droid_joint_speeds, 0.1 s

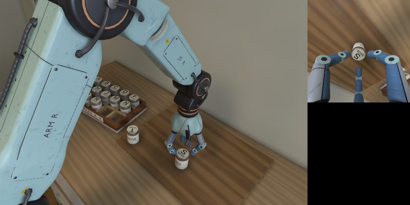R joints 10 23 113 1 39 -105, 443 -81 106, 1 0 -100, -8 100 -1, 50, tips 0 -34 146, 29 16 146, -29 17 146. Torso joints 317. Base. Camera -14 -304 678, 63 47 -62, 61 -79 1

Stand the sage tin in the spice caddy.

[0.00, 0.13, 0.02, 0.00, -0.16, 0.00, 0.64, 0.000, 0.000, 0.000, 0.000, 0.000, 0.000, 0.000, 0.000, 0.000, 0.000, 0.000, 0.000, 0.00]
